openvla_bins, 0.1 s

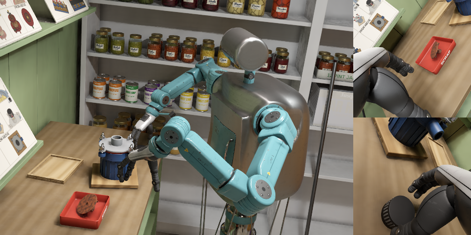R -155 118 2102, -9 93 35, -72 18 -67, 69, tips 15 4 125, 24 88 126, 6 87 125. L -108 191 1390, -9 93 35, 89 24 -39, 95, tips 15 9 124, 21 -98 126, 4 -103 126. Base. Camera 1760, 9 -93 -35

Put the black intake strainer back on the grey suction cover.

128 133 130 128 128 128 166 128 129 128 128 127 128 128 127 128 128 128 128 128 128 128 252 128 128 128 128 128 128 128 128 128 128 128 128
